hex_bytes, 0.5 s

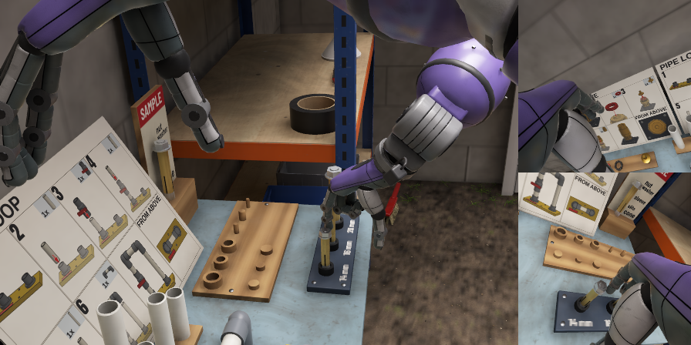R 112 507 769, 0 100 0, -76 0 65, 51, tips 15 2 124, 14 93 125, 6 43 74, -10 40 66. L -102 148 346, 0 100 0, 100 0 8, 96, tips 15 12 123, 21 -106 124, 4 -106 125, -13 -107 122. Base. Camera 597, -3 45 89, 100 7 0

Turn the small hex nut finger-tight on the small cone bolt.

84F7837FF8008008007A6800800800800800800800800800800800800800800800800800800000800800800800800800800800800800800800800800800
